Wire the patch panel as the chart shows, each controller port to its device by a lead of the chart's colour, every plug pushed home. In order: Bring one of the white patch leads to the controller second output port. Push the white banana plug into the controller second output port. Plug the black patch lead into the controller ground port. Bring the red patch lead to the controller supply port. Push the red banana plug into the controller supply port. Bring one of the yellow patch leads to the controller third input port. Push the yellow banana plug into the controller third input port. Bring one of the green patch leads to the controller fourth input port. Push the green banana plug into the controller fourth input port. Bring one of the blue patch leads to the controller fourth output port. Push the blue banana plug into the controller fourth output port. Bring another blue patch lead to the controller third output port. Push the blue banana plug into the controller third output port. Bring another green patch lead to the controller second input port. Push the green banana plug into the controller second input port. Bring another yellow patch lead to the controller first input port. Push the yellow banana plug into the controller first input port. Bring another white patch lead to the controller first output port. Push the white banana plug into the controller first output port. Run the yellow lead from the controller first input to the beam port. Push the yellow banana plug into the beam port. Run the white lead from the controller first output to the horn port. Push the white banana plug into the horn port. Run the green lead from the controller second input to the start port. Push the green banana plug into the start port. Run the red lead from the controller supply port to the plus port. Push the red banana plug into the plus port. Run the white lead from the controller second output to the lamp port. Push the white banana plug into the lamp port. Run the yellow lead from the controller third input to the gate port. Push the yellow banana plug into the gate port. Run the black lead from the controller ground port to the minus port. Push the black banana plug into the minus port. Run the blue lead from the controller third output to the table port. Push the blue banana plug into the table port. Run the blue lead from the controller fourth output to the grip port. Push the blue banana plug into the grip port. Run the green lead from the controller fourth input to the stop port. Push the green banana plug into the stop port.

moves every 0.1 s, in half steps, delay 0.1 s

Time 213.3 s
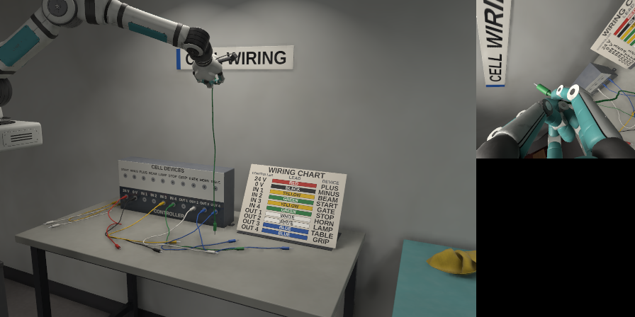C512 R477504619515550585435570471016t500529598i504496642m493489622r494504642l474492609e368450561

R498496499
hold
hold
hold
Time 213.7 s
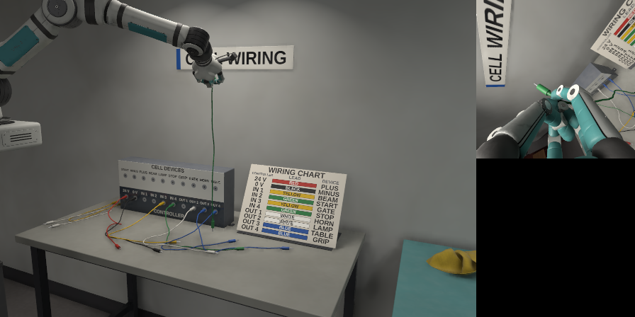C512 R477503619515550585435570471016t500528598i504496642m493489622r494504642l474492609e368450562

hold
hold
hold
hold
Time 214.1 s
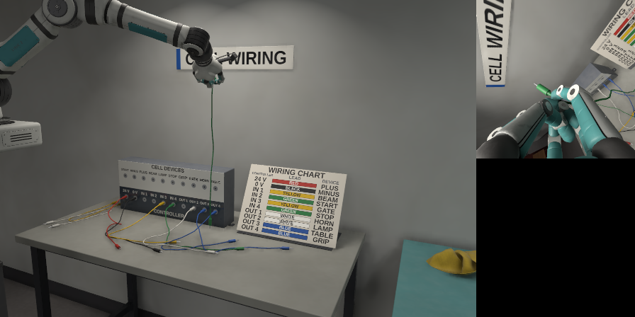C512 R477504619515550585435570471016t500529598i504496642m493489622r494504642l474492609e368450561

R485500477
R471504454
R461504447
R454504453
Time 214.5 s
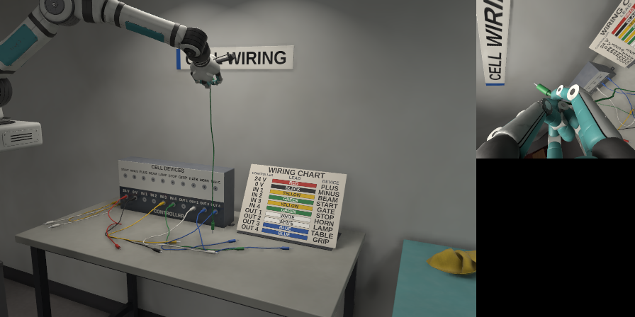C512 R475504615515550585435570471016t500528599i504496642m493489622r494504642l474492609e366448560

R454506458
R454506458
R454506458
R456506457
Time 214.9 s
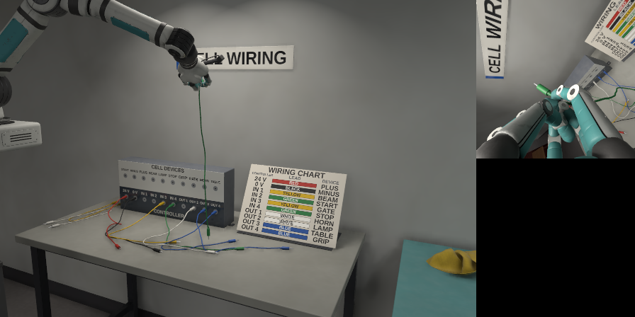C512 R464506604515550585435570471016t500529598i504496642m493489622r494504642l474492609e358440555

R454506458
R454506458
R454504458
R454504458
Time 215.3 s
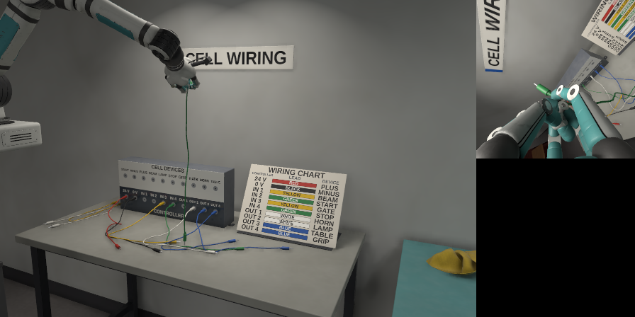C512 R456508596516550585435570471016t500528598i504496642m493489622r494504642l474492609e353437553

R454506458
R457512461
R470532478498500501500
R481558500496500501500
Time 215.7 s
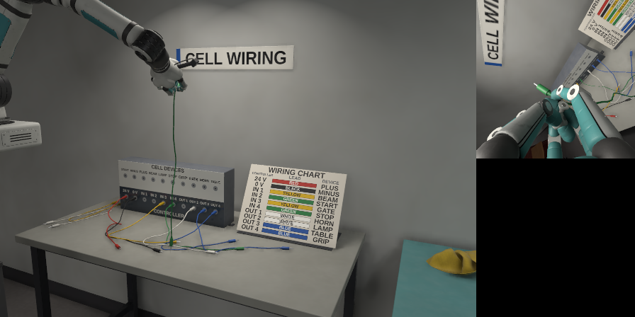C512 R447510587516550585435570471016t500529598i504496642m493489622r494504642l474492609e347434550

R475580527494502502500
R458592546494506502500
R441588560494506500500
R432582565494506500500
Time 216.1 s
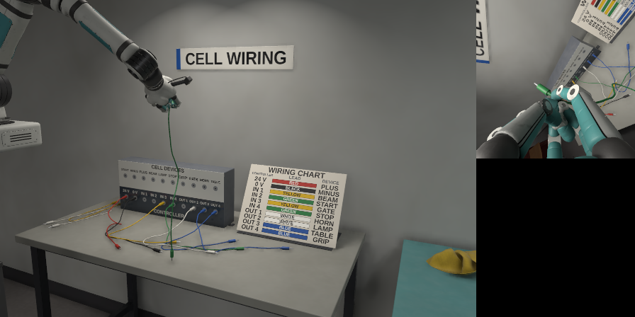C512 R439529592517553583433569471016t500528598i504496642m493489622r494504642l474492609e348434553

R428580566494506502500
R428580566494506502500
R428580566494506502500
R426580565494506502500
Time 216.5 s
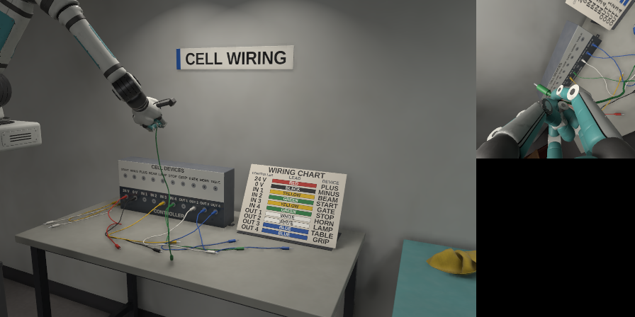C512 R426545605520556581432567471016t500528598i504496642m493489622r494504642l474492609e347433557

R427580562494506502500
R426582560494506502500
R428586558494504502500
R430586557494504502500
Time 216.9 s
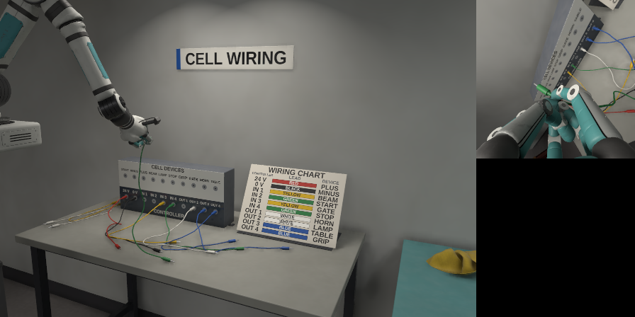C512 R409565621523560577429565471016t500529598i504496642m493489622r494504642l474492609e352437567

R437590559494506502500
R443594561494506502500
R454598560494506502500
R462600560494506500500
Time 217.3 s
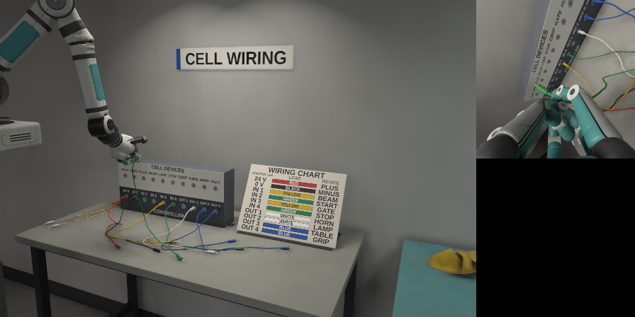C512 R396586634525564573427562471016t500528598i504496642m493489622r494504642l474492609e362449583

R471602561494506502500
R477604561494506502500
R481604562494508502500
R486604563496508501500
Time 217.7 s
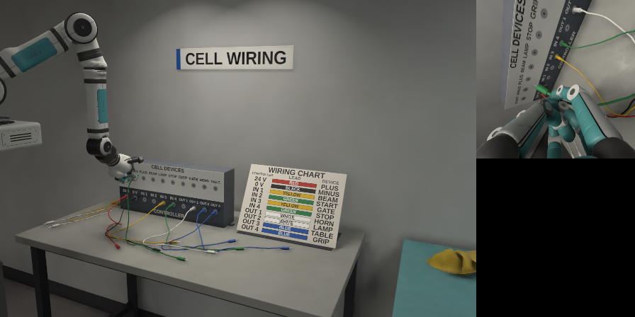C512 R391606646527567569426560471016t500529598i504496642m493489622r494504642l474492609e367463598

R491602567496506501500
R501598571494506502500
R510586568
R515570564498504501500
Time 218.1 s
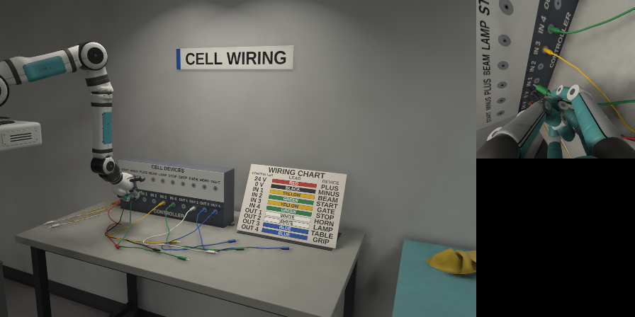C512 R389629661529570565423558472016t500528599i504496642m493489622r494504642l474492609e366484615

R518550551
R516534537
R510516518
hold
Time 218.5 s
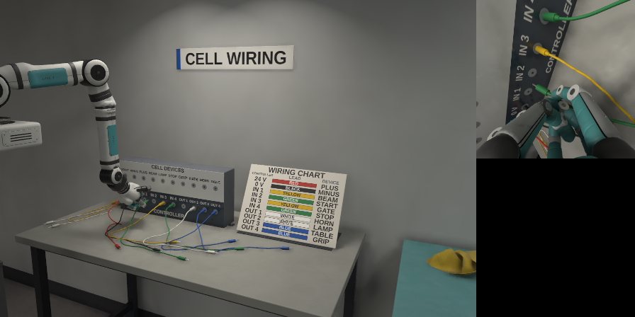C512 R393643673530571564423557473016t500529598i504496642m493489622r494504642l474492609e364498622

R502496499
hold
hold
hold
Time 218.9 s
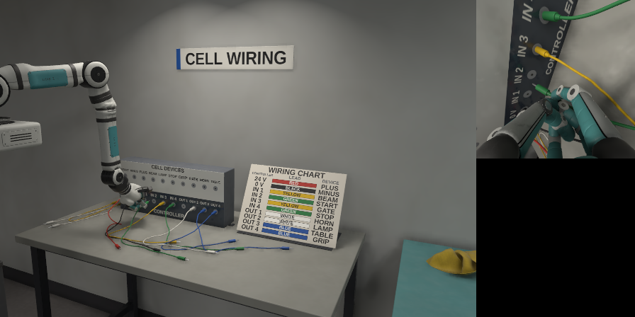C512 R393643673530571564423557473016t500528598i504496642m493489622r494504642l474492609e364498622

hold
hold
hold
R506498505494506502500
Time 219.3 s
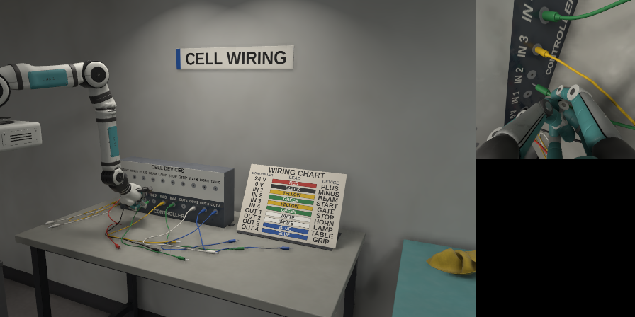C512 R393643673530571564423557473016t500529598i504496642m493489622r494504642l474492609e364498622

R511498509491510505500
R510498512491510505500
R507500508491510505500
hold
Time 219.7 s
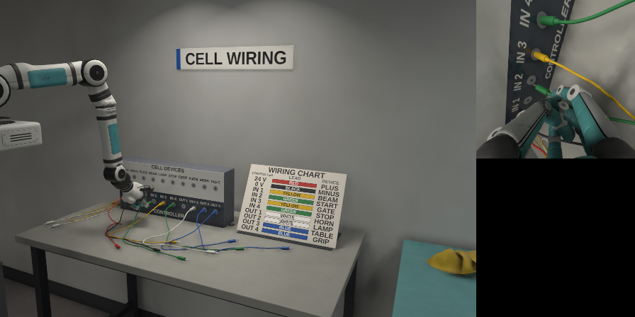C512 R395643675532575558419553475016t500528598i504496642m493489622r494504642l474492609e362496623

R502498499498502501500
hold
hold
hold
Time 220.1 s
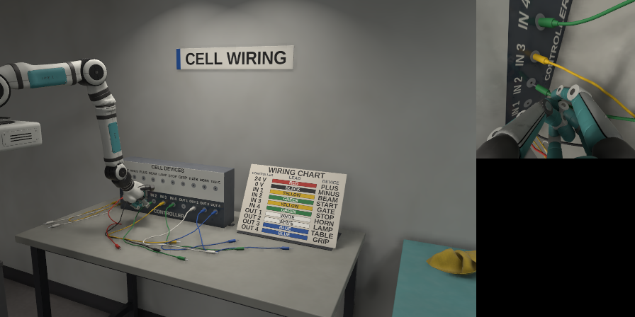C512 R396643676532576556418552475016t500529598i504496642m493489622r494504642l474492609e361495624

hold
hold
R498496499
hold
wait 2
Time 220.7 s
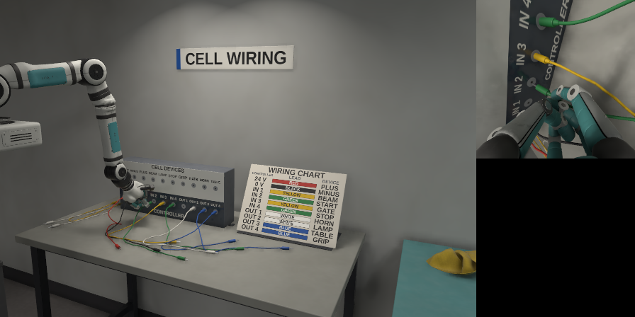C512 R395643676532576556418552475016t500528598i504496642m493489622r494504642l474492609e361495624

R502498501
R506498505
R504498507
R502496506
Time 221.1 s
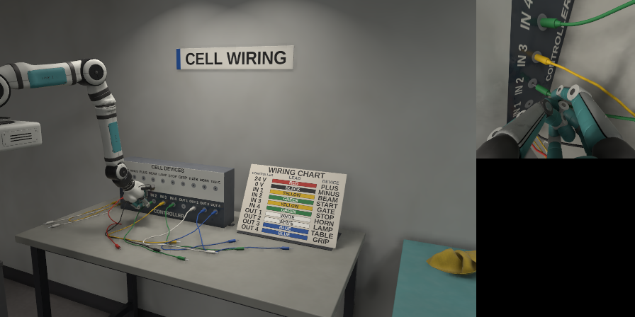C512 R396643677532576556418552475016t500529598i504496642m493489622r494504642l474492609e361496624

R498494507
R499492509
R502492512
R507492515
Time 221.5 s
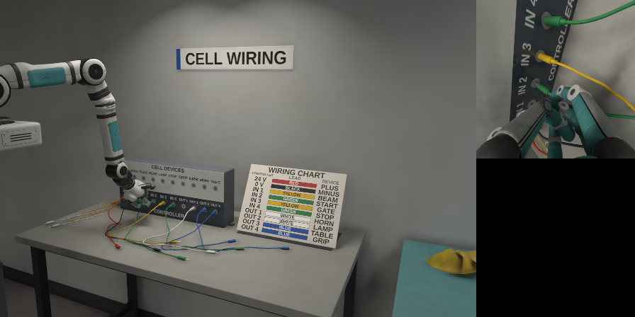C512 R396642678532577556418552475016t500528598i504496642m493489622r495504642l474492609e360495625

R509492516
R509492514
R509492514
R509494516
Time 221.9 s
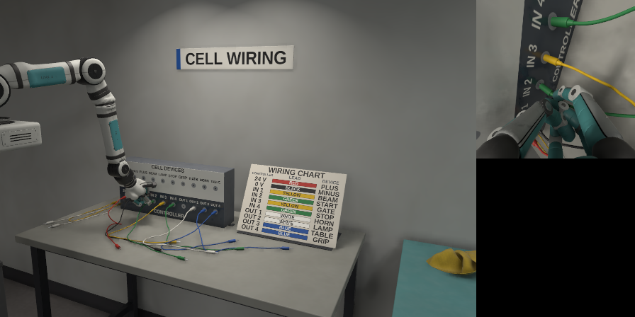C512 R397641681532577555418552475016t500529598i506499642m493489622r496506642l474492609e360495625

R509496516r505491493
R507496517r505490493
Ri490502493r506490492
R505496509r506490492
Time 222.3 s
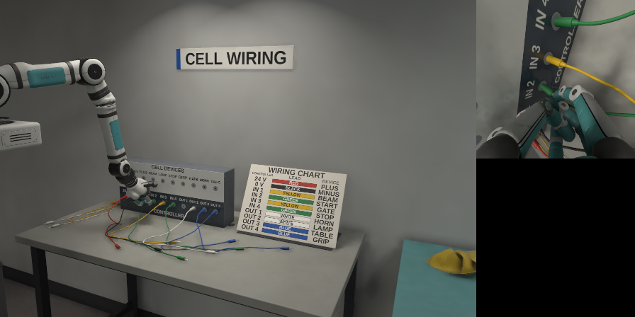C512 R398641682532577555418552475016t500529598i506499642m493489622r497507642l474492609e359495625

Ri489502493r507490492
R504498505
R501500496r507490492
R496502487
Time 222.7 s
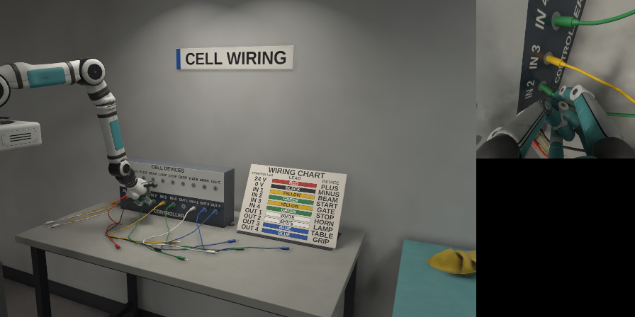C512 R397641682532577556418552475016t500528598i507499642m493489622r497506642l474492609e360495625

Ri489503493
R498500494
hold
hold
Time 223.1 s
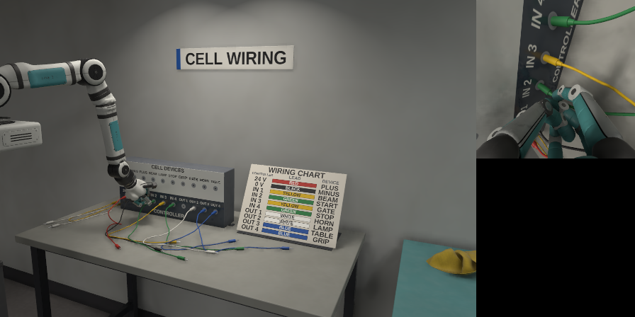C512 R397642681532576556418552475016t500529598i505497642m493489622r496504642l474492609e360495625

hold
hold
Ri508499505r496507505
Ri509499505
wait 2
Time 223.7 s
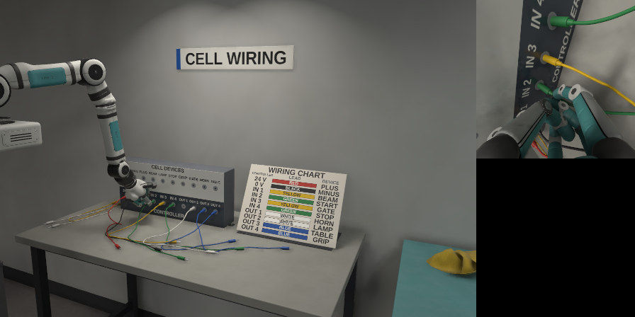C512 R397642681532576556418552475018t500528598i509496645m493489622r493507644l474492609e360495625

hold
hold
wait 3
R493478490
R482460481
